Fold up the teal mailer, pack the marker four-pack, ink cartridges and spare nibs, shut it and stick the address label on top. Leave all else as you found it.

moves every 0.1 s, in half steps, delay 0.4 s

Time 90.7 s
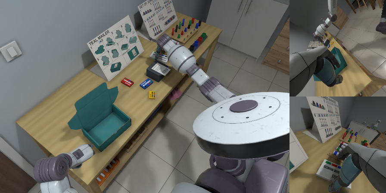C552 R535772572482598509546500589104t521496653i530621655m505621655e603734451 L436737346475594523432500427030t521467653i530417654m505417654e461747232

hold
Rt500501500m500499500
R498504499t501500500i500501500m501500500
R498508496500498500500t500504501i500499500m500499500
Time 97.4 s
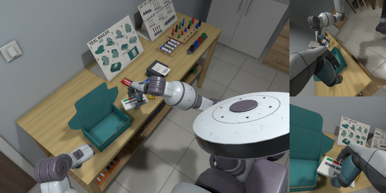C552 R489747437482598491453500588066t522512653i530599654m506599655e609756431 L437737346475594523432500427030t521467653i530417654m505417654e461747232

R422508424499476502500
R426514452499482502500
R444522489497490501500
R463522515
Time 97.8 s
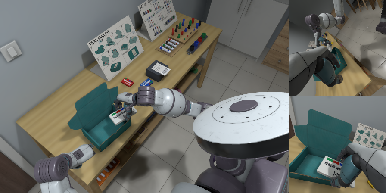C552 R474746415484598487437500577066t522512653i530599654m506599655e592758426 L437737346475594523432500427030t521467653i530417654m505417654e461747232

R483516520
L502500501
R501500503502500501500
hold
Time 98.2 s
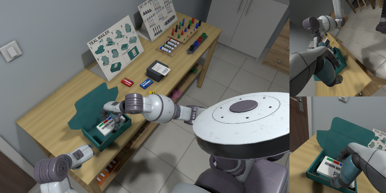C552 R459749403486598485427500568066t522512653i530599654m506599655e579759422 L436737345475594523432500427030t521467653i530417654m505417654e462747232

R499504502
R499526506
R497550512500498500500
R493570515e534512495
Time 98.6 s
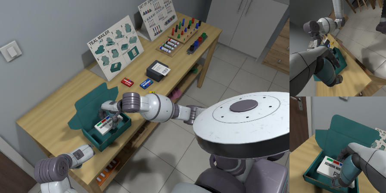C552 R457751406486598485427500568066t522512653i530599654m506599655e579759422 L437737346475594523432500427030t521467653i530417654m505417654e462747232

R489578514e532512494
R492578509
R495572504
R500556500
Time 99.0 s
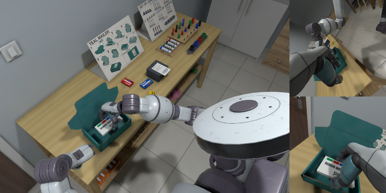C552 R456758407486598485426500568066t522512653i530599654m506599655e583761422 L437737345475594523432500427030t521467653i530417654m505417654e462747232

R501542498t500511499i500493499m500496499
R500522500t500504500i500498500m500499500
Rt500499500i500501500m500501500
hold
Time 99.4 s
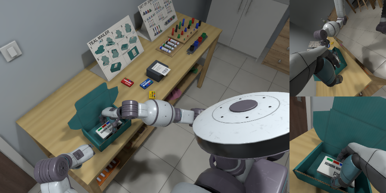C552 R455772409486598485426500568066t522512653i530599654m506599655e588763420 L436737346475594523432500427030t521467653i530417654m505417654e462747232

Ri500501500m500501500
Rt500499500i500501500m500501500
Rt500498500i500503500m500503500
Rt500497500i500504500m500504500
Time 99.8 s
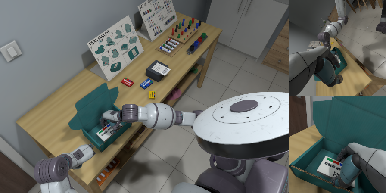C552 R455778409486598485426500568070t522510653i530600654m506600655e590765418 L437737345475594523432500427030t521467653i530417654m505417654e462747232

Rt500497500i500502500m500504500
Rt500497500i500501500m500504500
Rt500497500
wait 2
R500476500t501498500
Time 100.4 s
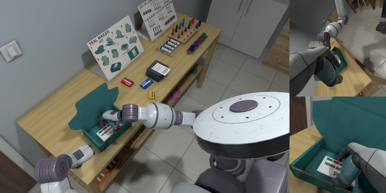C552 R455778409486598485426500568076t522508653i530604654m506604654e590765418 L437737345475594523432500427030t521467653i530417654m505417654e462747232

R500450500
R504424498m500501500
R510414492t499500500i500505500m500505500e472478523
R524406487i500506500m500504500e477478526
R544412489e493480526
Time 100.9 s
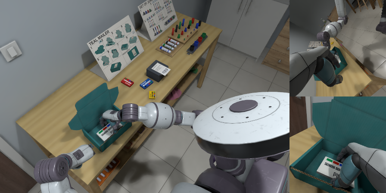C552 R455775409486598485426500568077t522507653i530604654m506605654e590764418 L437737346475594523432500427030t521467653i530417654m505417654e462747232

R569438521502500497500
R589466557504500493500
R599488579504498493500
R598496586504498493500
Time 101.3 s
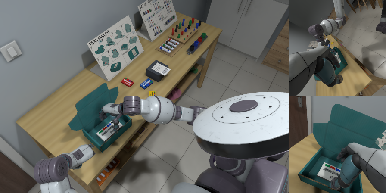C552 R460754407485598485426499568083t521506653i530609654m506609654e585760423 L436737345475594523432500427030t521467653i530417654m505417654e462747232

R595496591504500493500e609464541
R588494594506500494500e605456539
R579496600506500494500e598452535
R570496604504500493500e587452530
